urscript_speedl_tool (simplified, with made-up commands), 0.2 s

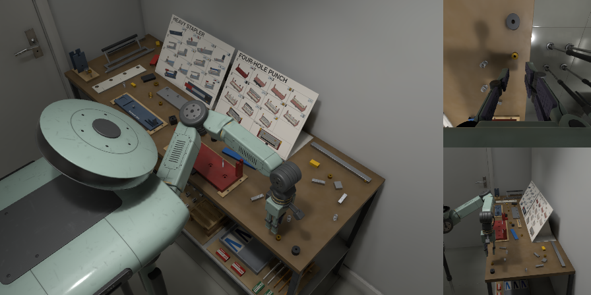R 180 1112 700, -1 100 0, -71 0 -70, 31. Base. Camera 1201, 0 73 68, 100 0 0

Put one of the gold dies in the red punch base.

speedl(in_tool([0.074, -0.010, 0.129, 0.00, 0.00, 0.00]), a=5)
rq_move(190)
set_base([0.000, 0.000, 0.00])
